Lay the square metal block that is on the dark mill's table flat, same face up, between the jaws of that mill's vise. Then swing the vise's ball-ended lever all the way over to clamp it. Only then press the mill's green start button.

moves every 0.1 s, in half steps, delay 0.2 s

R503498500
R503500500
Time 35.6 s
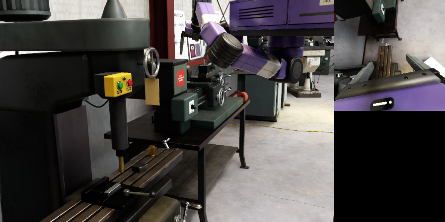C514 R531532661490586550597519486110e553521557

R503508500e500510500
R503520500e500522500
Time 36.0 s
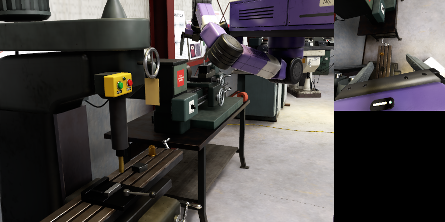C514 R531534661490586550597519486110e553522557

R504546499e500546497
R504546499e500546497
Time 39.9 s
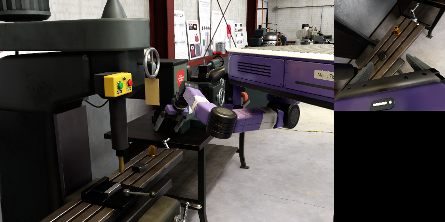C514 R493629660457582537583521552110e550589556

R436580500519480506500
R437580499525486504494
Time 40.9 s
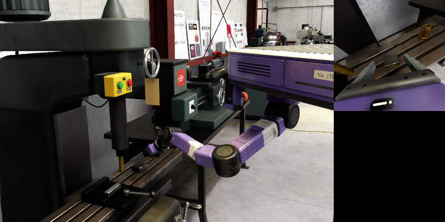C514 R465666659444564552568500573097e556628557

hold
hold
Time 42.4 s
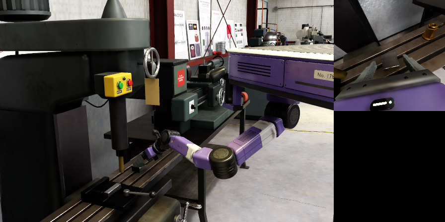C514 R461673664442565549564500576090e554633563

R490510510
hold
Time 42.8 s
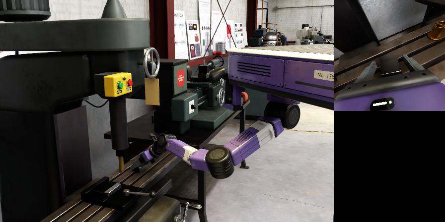C514 R457677668441565549563500577090e551635569

R502496499500500503460
R502496499500500500460
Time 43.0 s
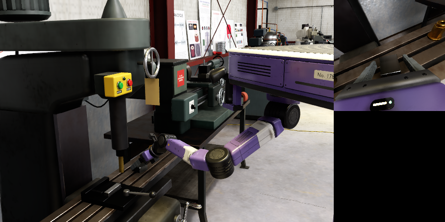C514 R457677668441564548563500577090e551635569

hold
hold
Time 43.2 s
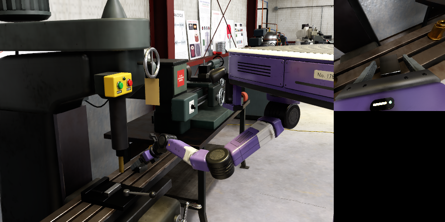C514 R457677668440564548563500577090e551636569

R503498500500500500460
R503498500500500500460
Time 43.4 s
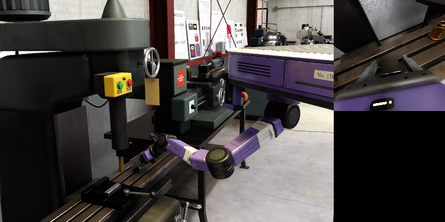C514 R457677668440564548563500578073e551636569

R503498500500500500490
R503494500500500500490
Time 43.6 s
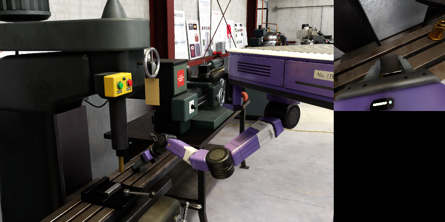C514 R457677668440564548563500578059e551636569

R506472495500500500490
R511448487500498500500e499472481
R517434463500490500500e508472467
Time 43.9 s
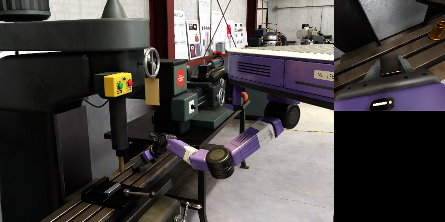C514 R457677668441564548563500578059e551636569

R521434437500482500500e520482456
R518446413501476502500e532494449
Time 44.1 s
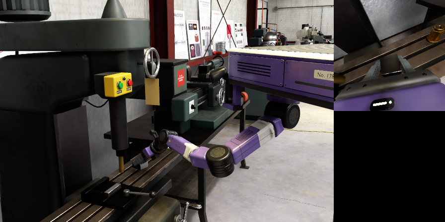C514 R458670665440565547562500579059e551633567

R513462399501472502500e539500449
R499476394500478500500
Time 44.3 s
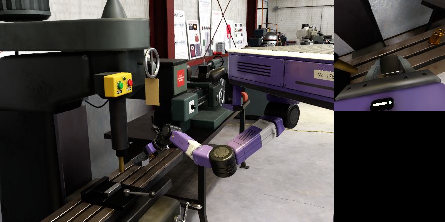C514 R460664657436564542555500584059e553631562

R483484393500486500500
R467490395500492500500
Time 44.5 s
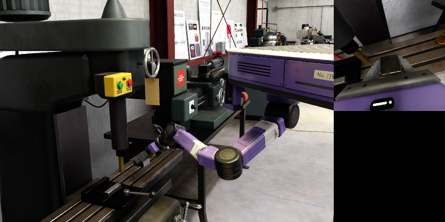C514 R461661646432564535546500589059e558631556

R461494400
R458496402
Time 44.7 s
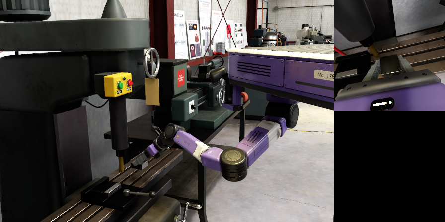C514 R458660634431564533543500590059e562630551

R456496403
R446496410
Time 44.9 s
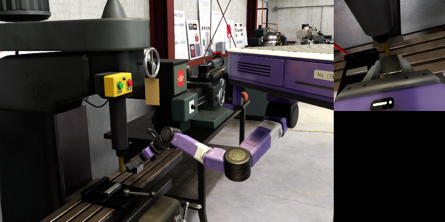C514 R453660623431565532542500591059e565628547

R435496419
R422500441
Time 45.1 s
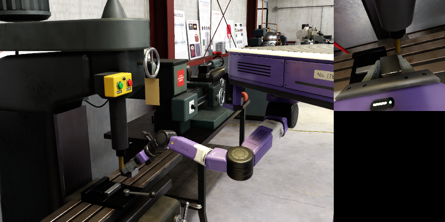C514 R448660612431565532542500591059e566626545

R414502461
R429502478
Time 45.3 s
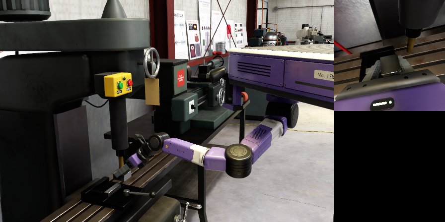C514 R440660604431564532542500591059e565624545

R451500487
R475498496
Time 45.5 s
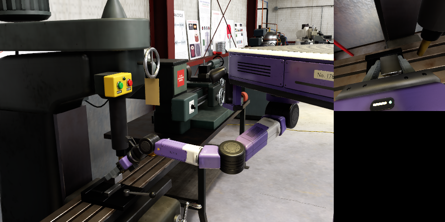C514 R430661600431565532542500591059e559622550

hold
hold
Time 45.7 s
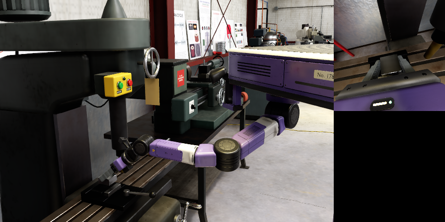C514 R425661599431564532542500591059e556621554

hold
R492502499
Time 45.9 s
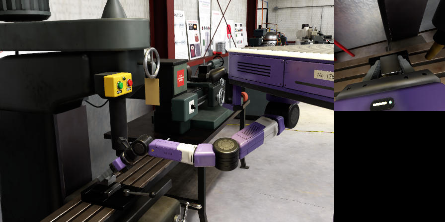C514 R425661599430564532542500591059e555620555

R480508497
R486516498
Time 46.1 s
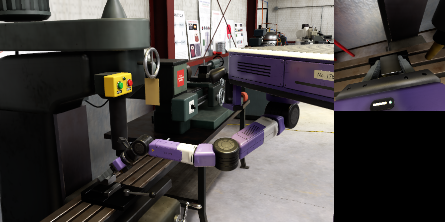C514 R425662599430564532542500591059e555620555

R497520500
R503522500
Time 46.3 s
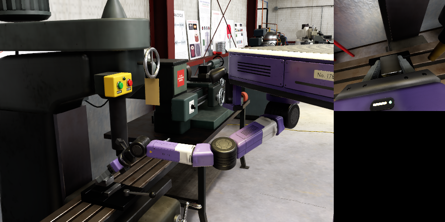C514 R422663599431564532542500591059e553621557

R503522500
R503520500
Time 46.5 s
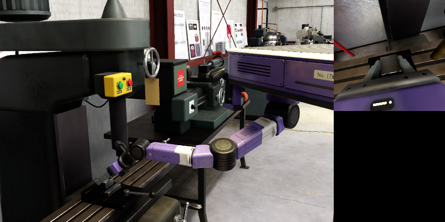C514 R422666599430564532542500591059e553622558

R503514500
R502506499
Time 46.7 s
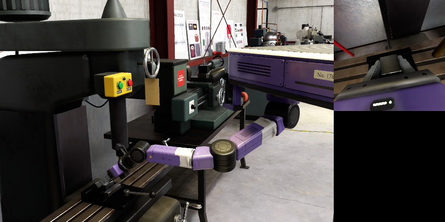C514 R422669599431564532542500591059e553623558

R502500499500500500512
hold
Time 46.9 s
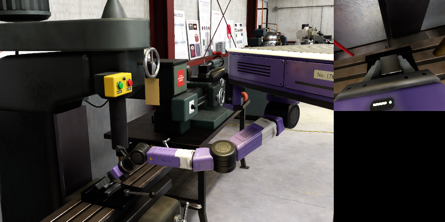C514 R422671599430564532542500591059e553625559

hold
hold
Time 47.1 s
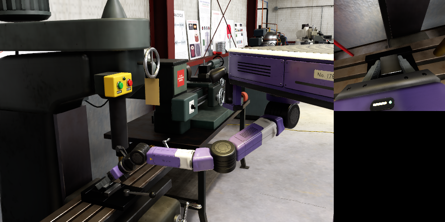C514 R422671599430564532542500591059e553625559

hold
hold
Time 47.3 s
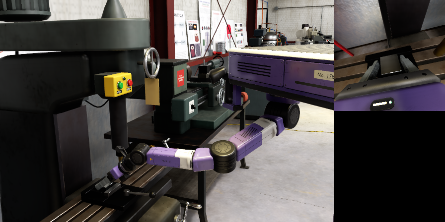C514 R422671599431564532542500591071e553625559

R516478495
R531460487
R548450477500498500500
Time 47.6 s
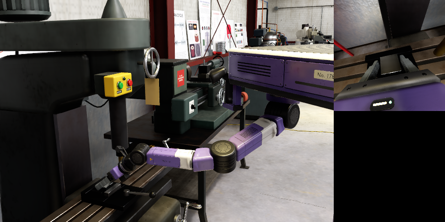C514 R422671599431565532542500591071e553625559

R566452471500496497500
R579466462499492496500
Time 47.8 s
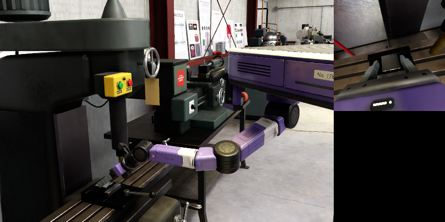C514 R426666597430564532542500591071e556623555

R588484458497490492500e564488438
R594494456498490491500
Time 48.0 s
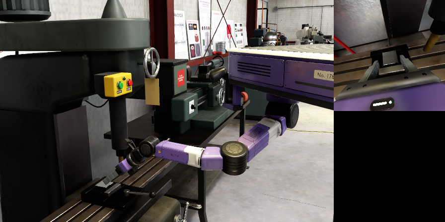C514 R434661593430565530539500592071e561622548

R596498454498490491500
R596500454498488491500
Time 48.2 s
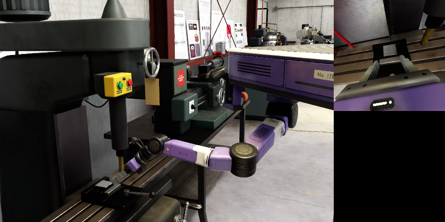C514 R444660588431567526535500594071e568621541

R596502454497488490500
R592508457497490490500
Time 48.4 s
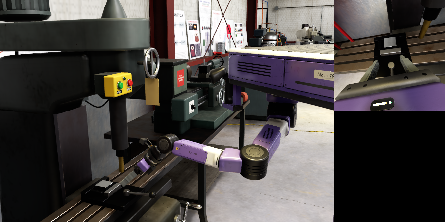C514 R454660583432569523531500595071e577621535

R585514460497490492500
R565532470
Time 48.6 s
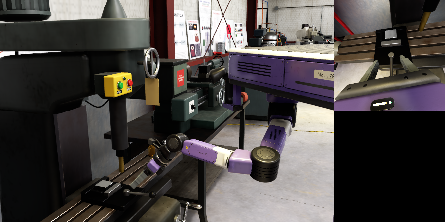C514 R465661578433572519527500596071e585622530

R541548482500498497500
R523548491500498497500
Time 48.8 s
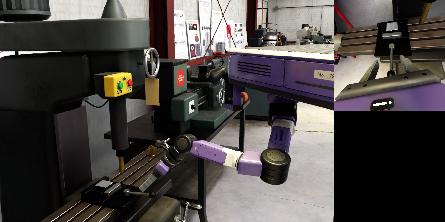C514 R473663574434573516523501597071e593622527

R515540494
R510522497
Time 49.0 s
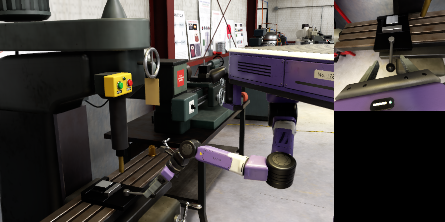C514 R477669572434574516523500597071e598626526

hold
hold
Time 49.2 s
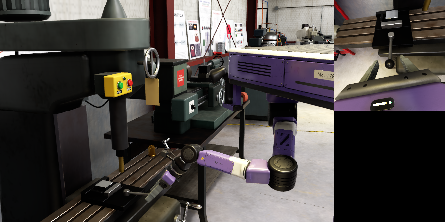C514 R478673571435574515522500597071e600629527

R501496502500500500460
R501496502500500500460
R500498500500500500460
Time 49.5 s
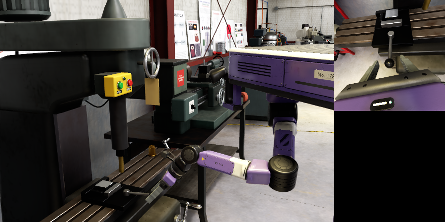C514 R478673571435574515523500597071e600629527

R502498499500500500460
R503496500500500500460
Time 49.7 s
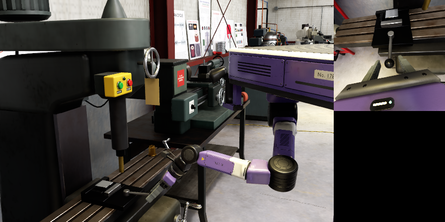C514 R478673571435574515522500597050e600629527

hold
hold
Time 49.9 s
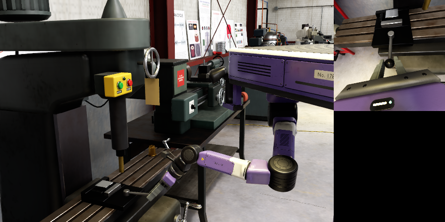C514 R478673571435574515523500597032e600629527

hold
R502496503
R506496515500492500500
R514498532500484500500
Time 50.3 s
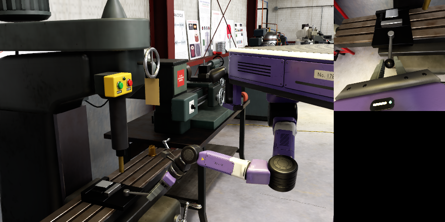C514 R478673571435574515523500597031e600629527

R516498553500478500500
R514498567500478500500
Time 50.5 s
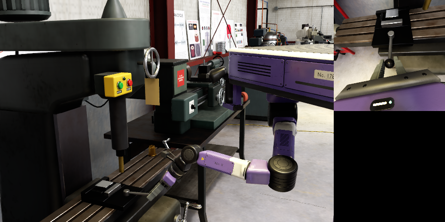C514 R478673572435574514520500598031e600630527

R509496576501478502500
R499496580504478502500
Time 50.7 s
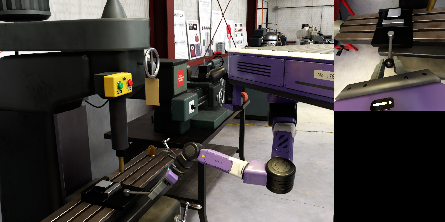C514 R480673575434575506510501600031e598633529

R489496580504478502500
R483496575501478502500
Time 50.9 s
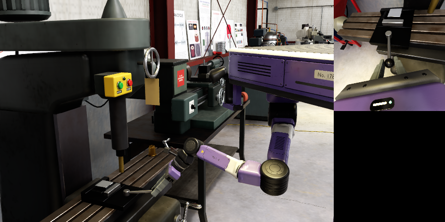C514 R481673581433575498499501600032e593636532

R478496568501480502500e425506550
R475496563501482502500e430502549
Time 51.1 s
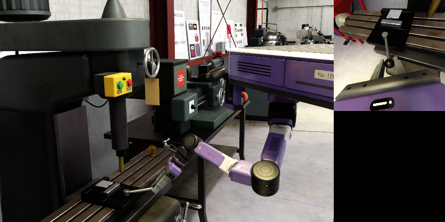C514 R480673589434575492488501599032e586639537

R475496553501484502500e440504549
R476498545502488503500e452500543
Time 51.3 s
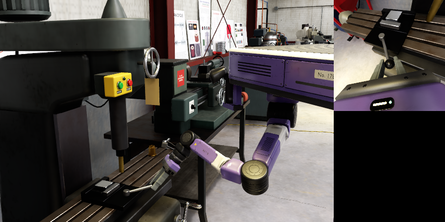C514 R478673595435575485478501598032e578639543

R477498539502490503500e455482530
R478498534501492502500e458470521
